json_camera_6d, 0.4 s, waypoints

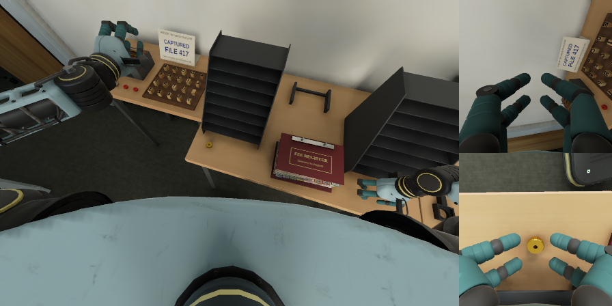R 497 152 582, 0 40 92, -95 -28 12, 32, tips 19 -24 109, 19 24 109, -19 25 110, -19 -25 110. L -269 -310 440, 6 -84 55, -1 55 84, 13, tips 19 15 131, 19 -15 131, -19 -15 131, -19 15 131. Base. Head 4 67. Camera 616, 0 -39 -92
{"right": {"position": [0.497, 0.152, 0.582], "rotation": [-0.307, 0.874, -0.377, -0.952, -0.282, 0.122], "gripper": 0.032, "thumb": [0.019, -0.024, 0.109], "index": [0.019, 0.024, 0.109], "middle": [-0.019, 0.025, 0.110], "ring": [-0.019, -0.025, 0.110]}, "left": {"position": [-0.269, -0.310, 0.440], "rotation": [0.998, 0.054, -0.026, -0.008, 0.546, 0.838], "gripper": 0.013, "thumb": [0.019, 0.015, 0.131], "index": [0.019, -0.015, 0.131], "middle": [-0.019, -0.015, 0.131], "ring": [-0.019, 0.015, 0.131]}, "base": [0.000, 0.000, 0.000], "head": [0.063, 1.166]}

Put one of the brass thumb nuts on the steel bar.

{"right": {"position": [0.499, 0.151, 0.600], "rotation": [-0.308, 0.875, -0.373, -0.952, -0.283, 0.121], "gripper": 0.024, "thumb": [0.019, -0.019, 0.108], "index": [0.019, 0.019, 0.107], "middle": [-0.019, 0.019, 0.108], "ring": [-0.019, -0.019, 0.108]}, "left": {"position": [-0.269, -0.310, 0.440], "rotation": [0.998, 0.054, -0.026, -0.008, 0.546, 0.838], "gripper": 0.013, "thumb": [0.019, 0.014, 0.131], "index": [0.019, -0.014, 0.130], "middle": [-0.019, -0.015, 0.131], "ring": [-0.019, 0.014, 0.131]}, "base": [0.000, 0.000, 0.000], "head": [0.063, 1.166]}
